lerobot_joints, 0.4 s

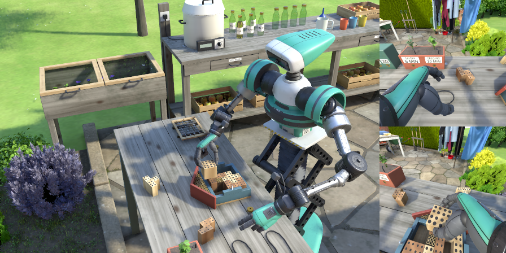R joints 40 22 -40 115 16 -87 81, 524 -19 161, 17 48 -86, 93 -37 -2, 54, tips 16 11 125, 24 80 125, 7 80 125, -10 43 56, -22 42 51. L joints 46 56 -28 73 92 -59 7, 605 351 147, 1 -58 -81, -100 -1 -1, 73, tips 15 -2 124, 24 -90 125, 6 -91 125, -10 -40 66, -21 -39 60. Torso joints 278. Base. Camera 1414 1174 1263, -48 -71 -52, -82 57 -4
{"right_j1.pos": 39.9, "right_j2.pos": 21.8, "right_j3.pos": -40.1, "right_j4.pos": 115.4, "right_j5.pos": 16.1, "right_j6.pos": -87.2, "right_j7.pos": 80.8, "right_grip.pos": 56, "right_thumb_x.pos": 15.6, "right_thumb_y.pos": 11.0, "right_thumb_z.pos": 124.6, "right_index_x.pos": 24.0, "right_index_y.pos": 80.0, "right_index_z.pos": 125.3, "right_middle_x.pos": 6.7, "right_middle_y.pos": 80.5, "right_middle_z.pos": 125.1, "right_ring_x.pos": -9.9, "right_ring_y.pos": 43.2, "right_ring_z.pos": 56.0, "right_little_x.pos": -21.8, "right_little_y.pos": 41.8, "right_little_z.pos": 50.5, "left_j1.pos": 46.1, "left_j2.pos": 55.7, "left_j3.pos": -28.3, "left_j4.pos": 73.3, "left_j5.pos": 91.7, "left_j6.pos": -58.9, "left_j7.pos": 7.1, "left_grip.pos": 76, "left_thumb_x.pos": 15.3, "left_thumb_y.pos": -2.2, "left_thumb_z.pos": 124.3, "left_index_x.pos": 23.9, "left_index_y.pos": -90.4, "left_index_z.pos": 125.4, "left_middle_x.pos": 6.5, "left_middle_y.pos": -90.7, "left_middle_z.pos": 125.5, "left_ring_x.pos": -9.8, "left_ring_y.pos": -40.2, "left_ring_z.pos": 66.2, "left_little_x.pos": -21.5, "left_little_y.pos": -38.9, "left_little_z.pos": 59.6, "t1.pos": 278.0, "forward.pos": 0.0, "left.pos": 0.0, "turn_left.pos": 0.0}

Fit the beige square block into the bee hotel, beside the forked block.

{"right_j1.pos": 41.6, "right_j2.pos": 15.2, "right_j3.pos": -46.1, "right_j4.pos": 110.7, "right_j5.pos": 13.3, "right_j6.pos": -85.2, "right_j7.pos": 80.8, "right_grip.pos": 41, "right_thumb_x.pos": 17.0, "right_thumb_y.pos": 26.9, "right_thumb_z.pos": 123.3, "right_index_x.pos": 23.4, "right_index_y.pos": 72.0, "right_index_z.pos": 124.3, "right_middle_x.pos": 6.4, "right_middle_y.pos": 73.5, "right_middle_z.pos": 123.9, "right_ring_x.pos": -10.1, "right_ring_y.pos": 42.7, "right_ring_z.pos": 55.9, "right_little_x.pos": -21.0, "right_little_y.pos": 41.0, "right_little_z.pos": 51.0, "left_j1.pos": 46.1, "left_j2.pos": 55.7, "left_j3.pos": -28.3, "left_j4.pos": 73.4, "left_j5.pos": 91.7, "left_j6.pos": -58.9, "left_j7.pos": 7.2, "left_grip.pos": 77, "left_thumb_x.pos": 15.5, "left_thumb_y.pos": -2.4, "left_thumb_z.pos": 124.3, "left_index_x.pos": 23.8, "left_index_y.pos": -90.6, "left_index_z.pos": 125.4, "left_middle_x.pos": 6.4, "left_middle_y.pos": -90.4, "left_middle_z.pos": 125.5, "left_ring_x.pos": -9.8, "left_ring_y.pos": -39.9, "left_ring_z.pos": 65.6, "left_little_x.pos": -21.3, "left_little_y.pos": -38.8, "left_little_z.pos": 59.6, "t1.pos": 278.3, "forward.pos": 0.0, "left.pos": 0.2, "turn_left.pos": 0.0}
